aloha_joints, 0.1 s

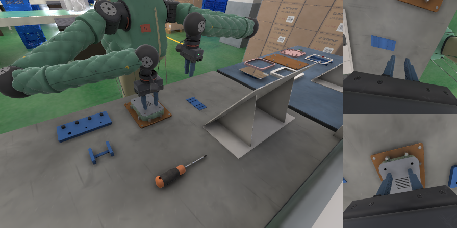R joints 46 67 -46 129 79 -102 -116, 583 -355 60, 0 0 -100, -17 -99 0, 43. L joints 85 19 -82 115 88 -98 -4, 588 -115 141, 0 0 -100, -99 17 0, 26. Torso joints 574. Camera 1042 -679 473, -54 54 -64, 69 72 3
[1.490, 0.332, -1.426, 2.012, 1.544, -1.709, -0.066, 0.23, 0.806, 1.168, -0.799, 2.250, 1.373, -1.773, -2.020, 0.39, 0.574]

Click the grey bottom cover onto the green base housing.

[1.490, 0.332, -1.426, 2.011, 1.544, -1.709, -0.067, 0.23, 0.783, 1.199, -0.793, 2.308, 1.384, -1.757, -1.984, 0.25, 0.574]
